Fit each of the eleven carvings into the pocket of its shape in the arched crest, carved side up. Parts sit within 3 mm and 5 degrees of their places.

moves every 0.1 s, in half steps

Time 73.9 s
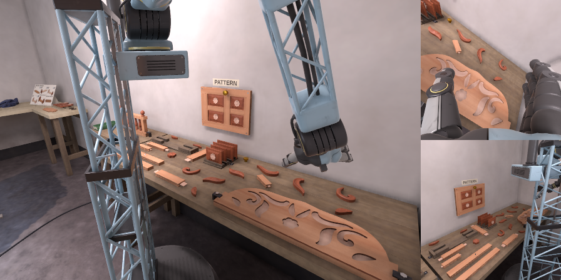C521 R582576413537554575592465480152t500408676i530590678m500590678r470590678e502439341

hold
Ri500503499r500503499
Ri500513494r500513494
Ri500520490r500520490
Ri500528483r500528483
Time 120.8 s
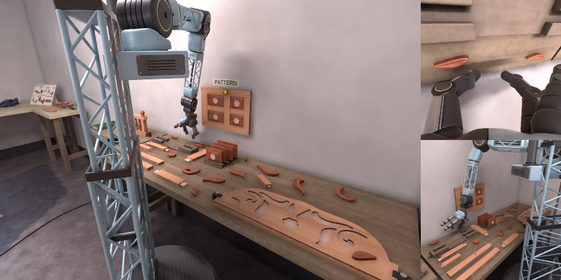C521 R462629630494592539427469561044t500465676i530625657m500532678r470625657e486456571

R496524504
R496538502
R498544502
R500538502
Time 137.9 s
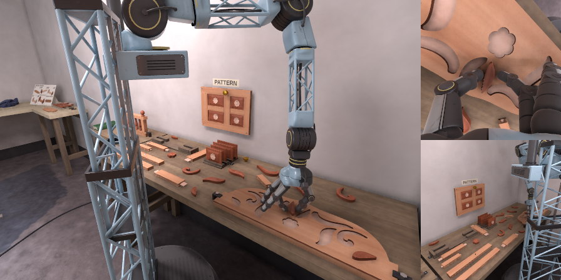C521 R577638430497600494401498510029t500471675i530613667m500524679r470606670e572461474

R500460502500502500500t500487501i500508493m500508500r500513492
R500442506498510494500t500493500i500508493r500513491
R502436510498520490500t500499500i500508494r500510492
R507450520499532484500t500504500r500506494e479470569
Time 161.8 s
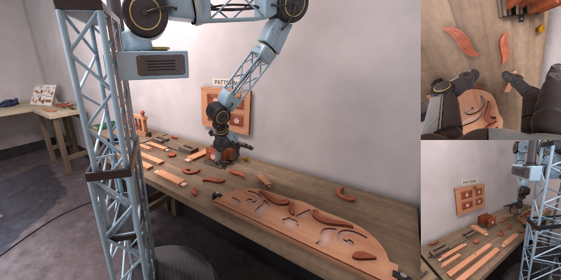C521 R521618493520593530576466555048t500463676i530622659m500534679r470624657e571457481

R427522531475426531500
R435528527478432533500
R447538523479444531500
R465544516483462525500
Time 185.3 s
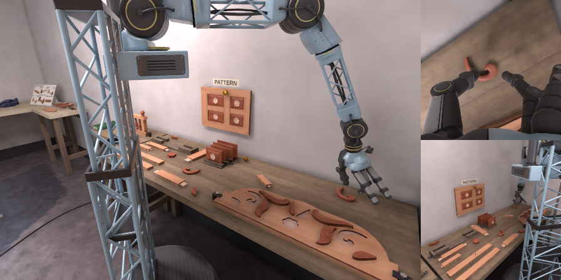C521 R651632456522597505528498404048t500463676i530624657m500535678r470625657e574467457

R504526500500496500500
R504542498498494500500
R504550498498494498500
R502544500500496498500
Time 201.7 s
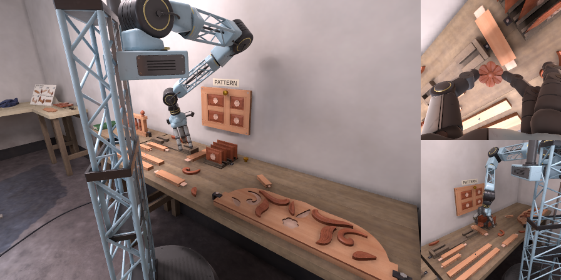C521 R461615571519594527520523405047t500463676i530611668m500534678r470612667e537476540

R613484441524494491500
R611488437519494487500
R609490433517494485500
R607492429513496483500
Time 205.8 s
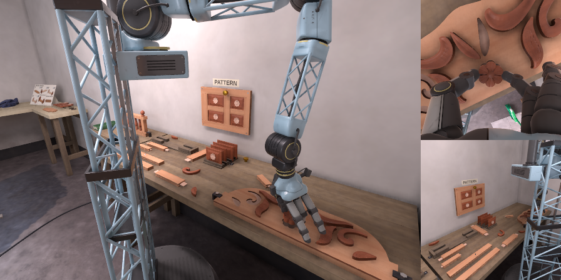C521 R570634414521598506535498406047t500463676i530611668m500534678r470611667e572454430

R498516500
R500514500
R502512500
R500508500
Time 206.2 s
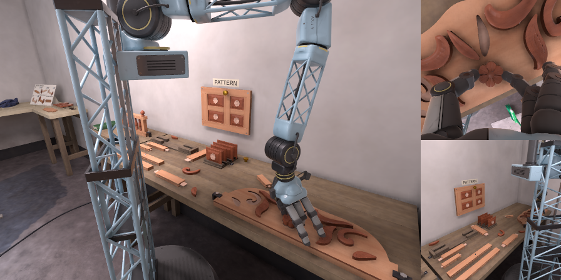C521 R570638414521597506535498406047t500463676i530611668m500534678r470611667e572457430

R498506500
hold
R500500500
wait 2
Rt500502500m500497499
Rt500499500m500499500
Rm500501500
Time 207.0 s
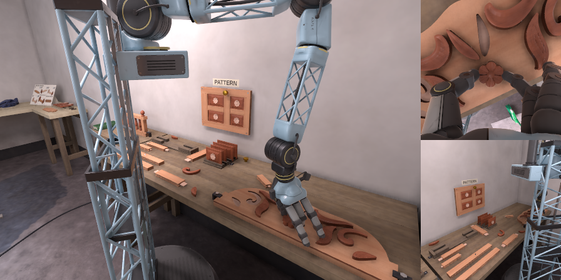C521 R569638414521598506535498406048t500463676i530611668m500535678r470611667e572458429

Rt500499500
Rt500499500m500501500
Rt500498500m500501500
Rt500494500i500501499m500506500r500501499
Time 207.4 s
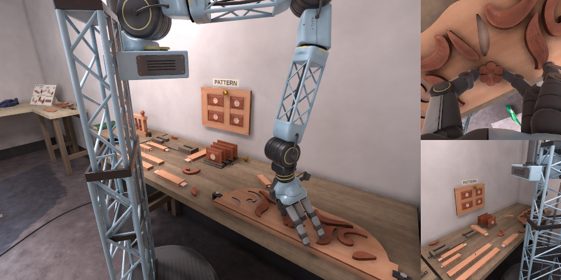C521 R569638414521598506535498406050t500462676i530611668m500536678r470611667e572458430

Rt500489500i500507495m500508500r500507495
Rt500489500i500510492r500510493
Rt500491500i500510492r500510493
Rt500495500i500507494r500506495
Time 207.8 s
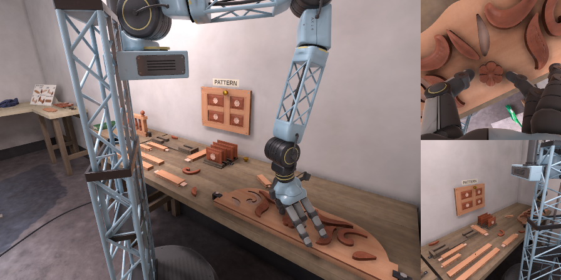C521 R569638414521598506535498406068t500451676i530621660m500543678r470622659e572458430

Rt500501500r500503497
Rt500503500i500503498r500503497
Rr500504496
hold
Rt500502500
Rt500502500r500503497
R500490500t500504500m500496500
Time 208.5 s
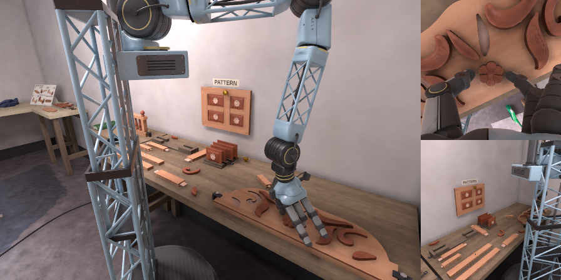C521 R569638414521598506535498406066t500454676i530625657m500543678r470621660e572458430

R500472500t500506500m500493500e498474506
R500446500500498498500t500509500m500490500e494450504
R504418504500496496500t500511500m500494500e490418508
R511408518498486492500t500505500m500494500e492416538
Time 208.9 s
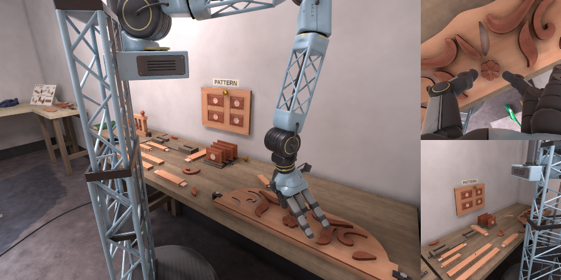C521 R570627415523597506536497407050t500462676i530625657m500535678r470621661e571447431

R520416541493468480500t500505500e498440580
R513438565491450476500t500504499m500493498e503470606
R488462583491438478500t500501500m500498500e505502610
R458482588493434482500t500502499m500497499e505526600
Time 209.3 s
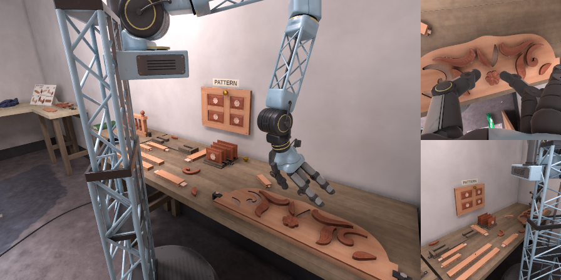C521 R572613425533594509559487420040t500466676i530625657m500530678r470621661e571439451

R426496584498436490500t500501500m500502500r500503497e504540586
R406500579500442496500m500501500
R393502571500448498500
R389504563500456500500r500503497e501550560
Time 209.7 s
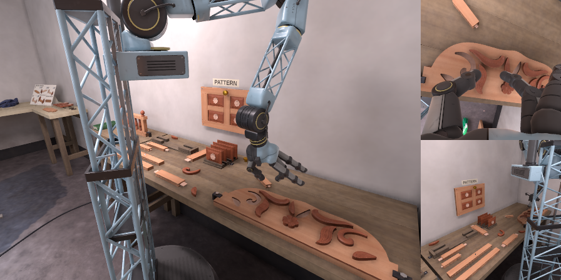C521 R556611442532592522587481454040t500467675i530625657m500530678r470619662e572447468

R387504557502460500500e501558554
R384506553504464500500r500503497e500568546
R384510549504466504500r500506494e496572542
R384512545506466506500e496574538
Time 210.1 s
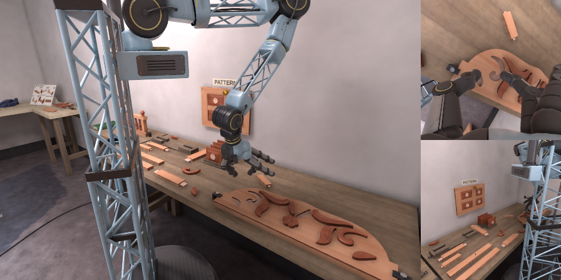C521 R530612455524592531596481481040t500467675i530625657m500530678r470618663e571461480

R384514545506466508500e492576536
R382516544506468510500e488578543
R384520541509468514500e484578543
R386526539509470514500e482580543
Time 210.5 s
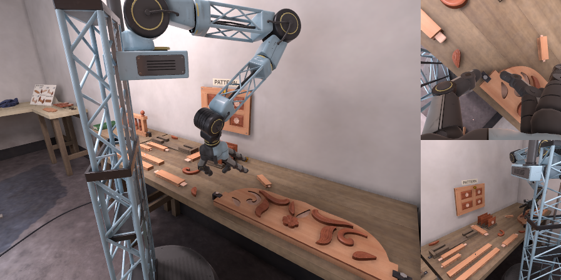C521 R505615465510591540599487505040t500467675i530625657m500530678r470619662e568478489

R388532537507470514500e474582545
R401542533505474514500e470578543
R429552523503482512500e473568531
R459554514502488508500e479556517
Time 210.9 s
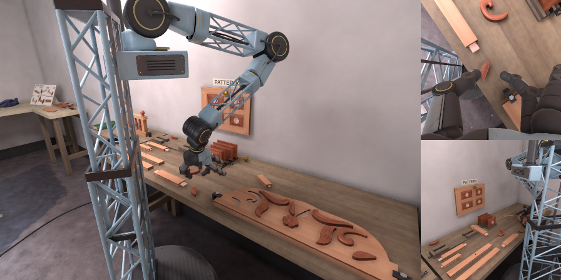C521 R482623473493589544597495525040t500467675i530625657m500530678r470619662e562496498

R482546505e486542503
R496534500e494524498
R500516500
hold
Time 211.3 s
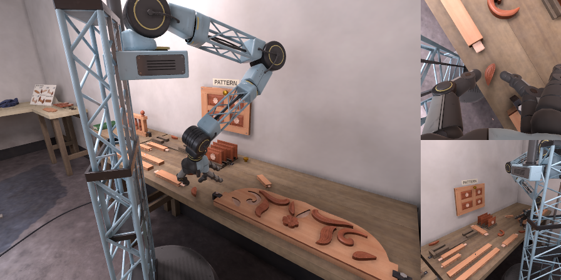C521 R478632474489589545596497528040t500467675i530625657m500530678r470619662e561502498

hold
R500512502
R498526506
R496538508
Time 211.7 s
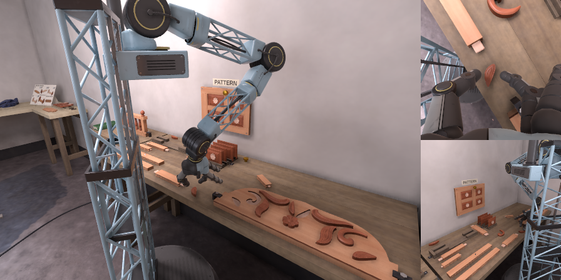C521 R478635474489589545596497528040t500467675i530625657m500530678r470619662e560504498

R496546506498502500500
R498542502e488530503
R500528500
R500514500
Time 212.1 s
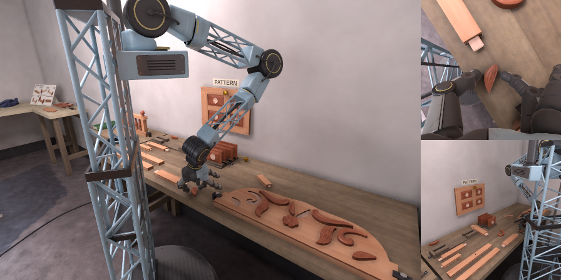C521 R478643475489589544596498527040t500467675i530625657m500530678r470619662e558510498

R500504500500500498500
hold
hold
Rt500501500m500499500
Rt500504500m500496500
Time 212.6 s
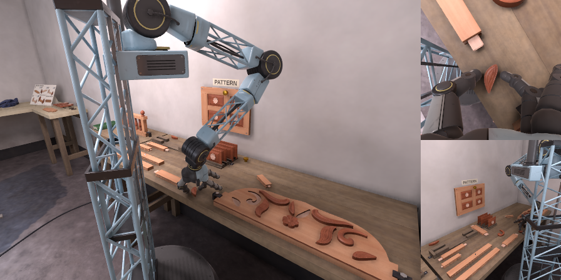C521 R478644475490589544596497527039t500467675i530625657m500530678r470619662e558510498

hold
Rt500504500m500496500
Rt500504500m500496500
Rt500504500m500496500
Rt500504500m500496500
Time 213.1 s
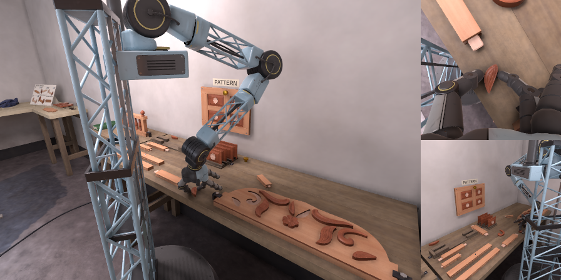C521 R478644475490589544596497527028t500473675i530625657m500524678r470619662e558510498

Rt500504500m500496500
Rt500504500m500496500
Rt500501500m500498499r500505495
R500496500t500501499i500497503m500496498r500503498
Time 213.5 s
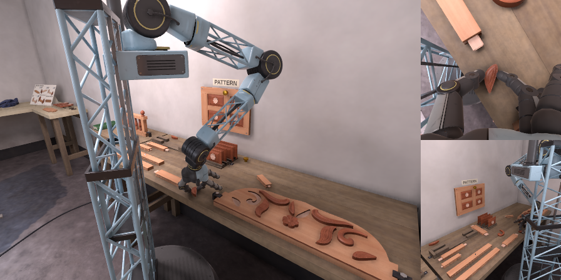C521 R478644475490589544596497527024t500475676i530625657m500523678r470619662e558510498

R500480500t500503499i500495505m500495498r500501499
R502460500500502500500i500494505r500499500
R512444497500510498500i500495504m500496500r500498502
R526436495502524496500r500494504e523460477
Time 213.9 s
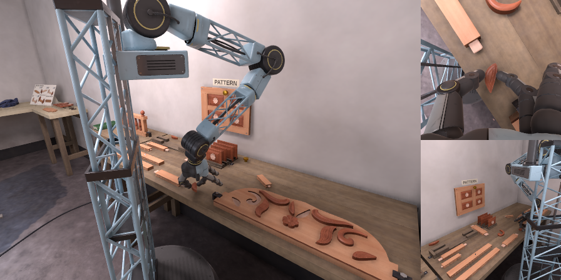C521 R479636475492589544597496524023t500475675i530616664m500522678r470618662e560505497

R550444490504546492500i500501499m500496499r500493505e528472453
R569458487503566488500i500502498r500496503e534484412
R581472484503580486500r500497502e525496429
R585482482505588488500e503510482
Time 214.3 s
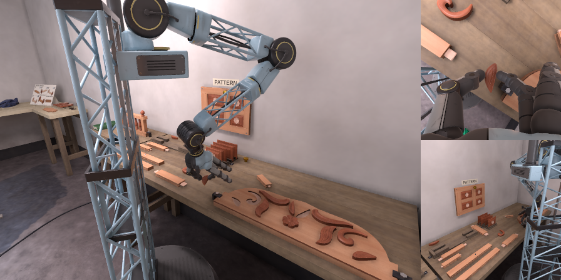C521 R493626472519589543597489480023t500475675i530612667m500522678r470613666e566499484

R583490482508592490500e495510514
R579494480510592494500e493500522
R575496474512590497500e495486524
R567498475514588499500e499474524
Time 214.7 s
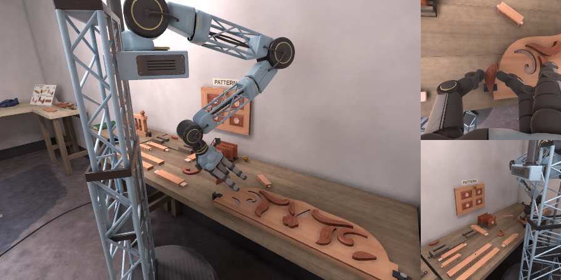C521 R511625467545585526563490423023t500475675i530611668m500522678r470611668e565498488

R559500475514588499500e499468528
R553502473514590501500e496460534
R545502470516590501500e505454514
R533500468514588501500e524448457
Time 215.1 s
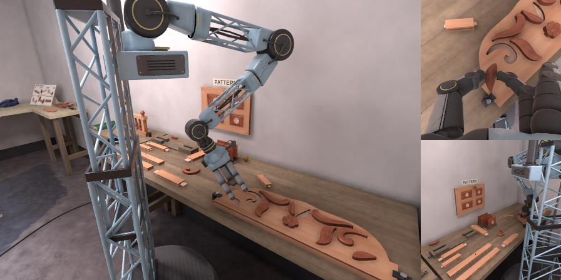C521 R523625461553585502502501400023t500475675i530611668m500522678r470611668e566489492

R522502467510588504500e537444402
R516504465508590508500e537438382
R510506465504590510500e529436391
R502510468501586514500e517444403
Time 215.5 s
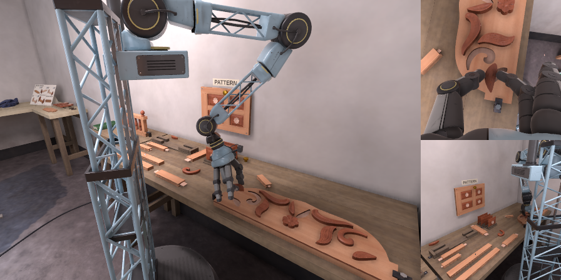C521 R526625454544587478446506416023t500475675i530611668m500522678r470611668e573477469

R499514474499574514500e511456425
R497518478497558512500e503480446
R495526486496538508500e503500470
R498532496e499522488
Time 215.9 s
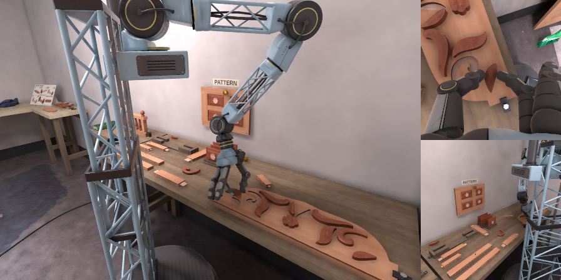C521 R525629448520589459412498453023t500476675i530611668m500522678r470611668e574473457

R500526500e500522494
R500512500e500510500
R500502498500500500500e500500504
R500500500e500500500
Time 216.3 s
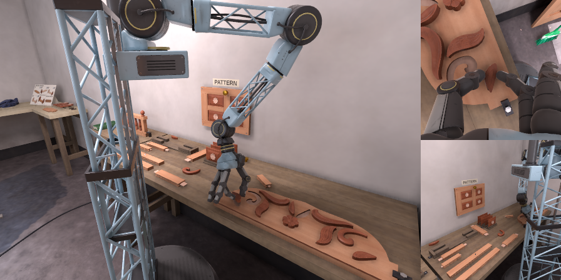C521 R525633447518589458410497456023t500476675i530611668m500522678r470611668e574476457

Re500500498
hold
hold
R498500502500504500500
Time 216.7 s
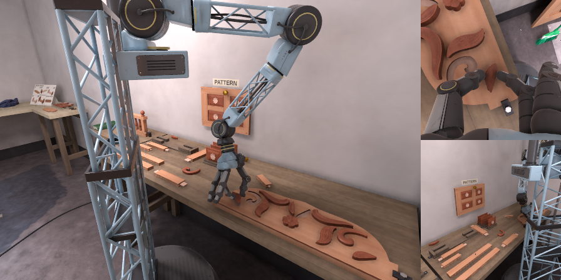C521 R525633447518589458410497456023t500476675i530611668m500522678r470611668e574476457

R498502502500508500500
R500504504500512500500
R500506504500512500500
R498510504500508500500
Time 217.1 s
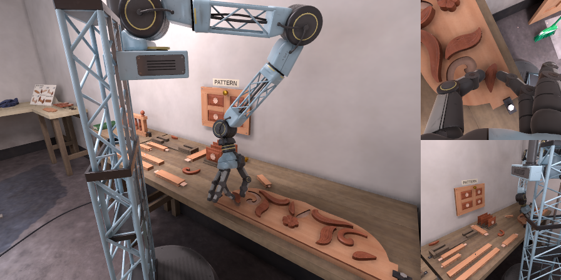C521 R525634448515589457408497462023t500475675i530611668m500522678r470611668e574476455

R498514500
R500516500
R500514500
R500508500
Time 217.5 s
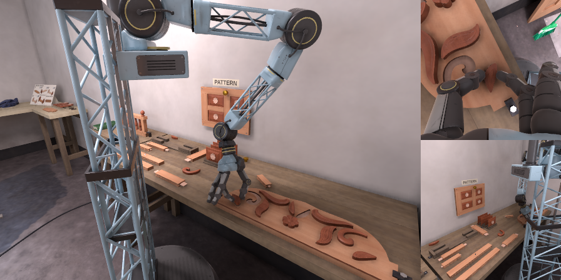C521 R525637448514589456407497464023t500475675i530611668m500522678r470611668e574479455

R500506500
hold
hold
hold
Rt500501500i500503498m500498500
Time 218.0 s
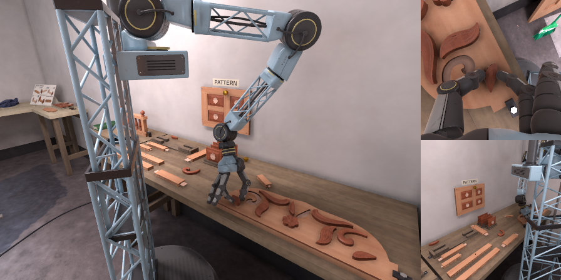C521 R525638448514589457407497464023t500476675i530611668m500522678r470611668e574480455

Rt500499500i500501500m500501500
hold
Rt500499500
Rt500499500m500501500
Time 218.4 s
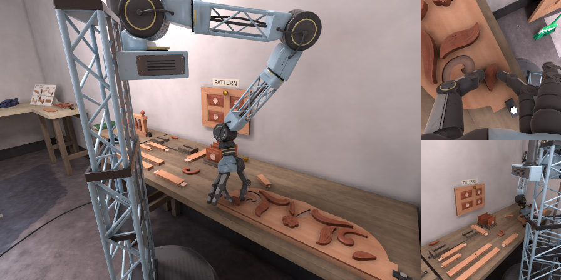C521 R525638448514589457407497464025t500475676i530612668m500523678r470611668e574480455

Rt500498500m500502500
Rt500496500m500503500
Rt500496500
hold
Rt500498500
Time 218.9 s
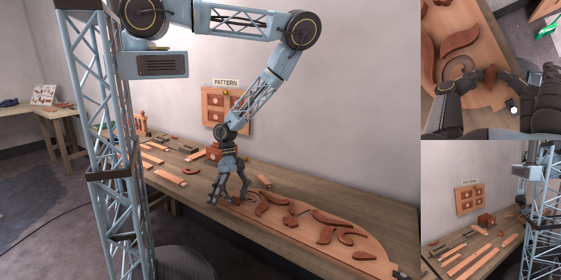C521 R525638448514589457407497464032t500471676i530612667m500526678r470611668e574480455

hold
hold
R500482500
R500460500
R500438504502496498500t500501500i500506496m500501500r500506496
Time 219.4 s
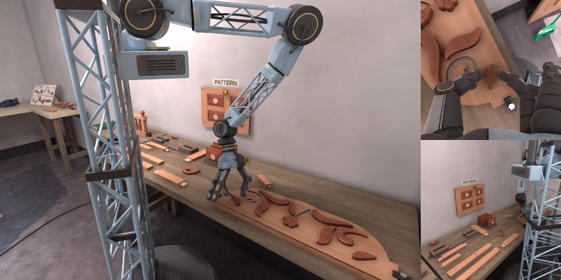C521 R525634448514589457407497464032t500470676i530612667m500526678r470611668e574476455

R499428512506490492500i500509493r500510493
R499436530511472481500i500510492r500511492
R498450550519456473500i500507494r500507494
R495462572523442469500i500505496r500504496
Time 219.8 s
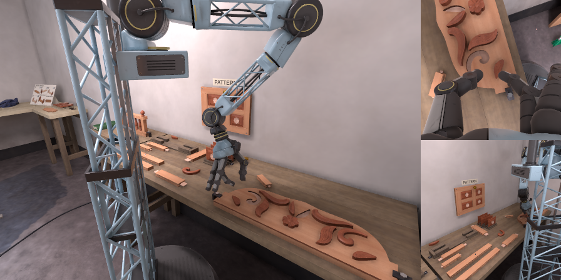C521 R525619457536589473419515443032t500471675i530622659m500527678r470621660e574469457

R492470588524432467500r500503497
R485480601521426471500e482578591
R475488609513428477500t500499500
R467496612505428486500i500501498r500505496e471550603
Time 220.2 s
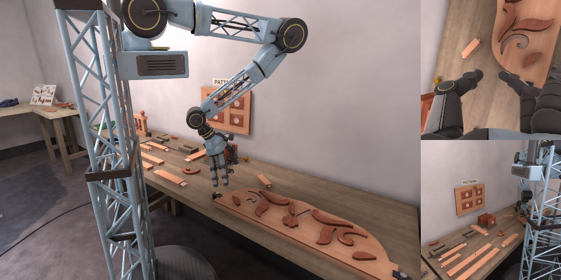C521 R522615480556582509462535414033t500471675i530623659m500527678r470621660e571482476

R455500612498428492500e483536555
R445502607492430494500i500503497r500503497e492538506
R436502593490432494500e494540498
R430502585490434494500e482526547
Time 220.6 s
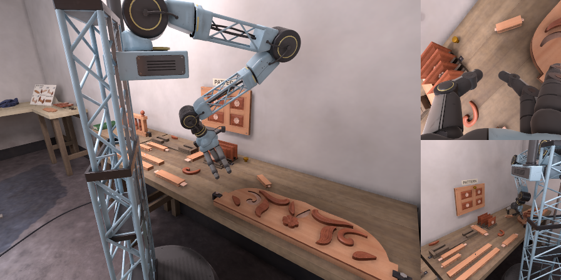C521 R511615499551581528505530405033t500470676i530621660m500527678r470625657e569489483

R422506580486438501500e465500602
R415510574480444505500i500504496e454478630
R415516564470450509500
R416522552461454512500
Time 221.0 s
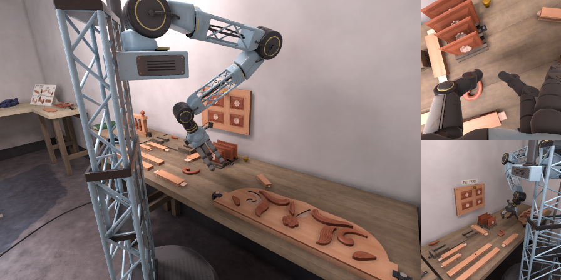C521 R491618516533589532548514413033t500470676i530622659m500527678r470625657e559486509

R422530546457460514500i500503497
R432546537459468516500e429456607
R449556524467478514500i500503497
R474550511
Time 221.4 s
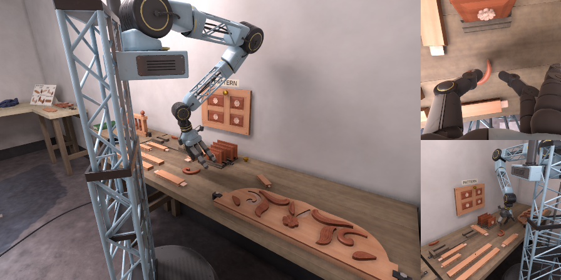C521 R478628523520597513565497424033t500470676i530621660m500527678r470625656e544479532

R494538502494498504500
R502520498i500503497
hold
hold
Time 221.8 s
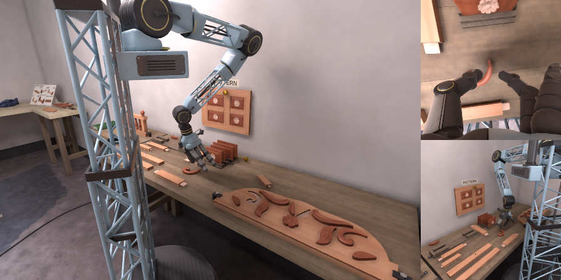C521 R478632523519597512566497425033t500470676i530620661m500527678r470625656e543482533

Ri500503497
R502504498t500502500i500505496m500498500
R502514500t500501500m500497499r500499501
R502528502t500506499i500503497m500490497r500496504
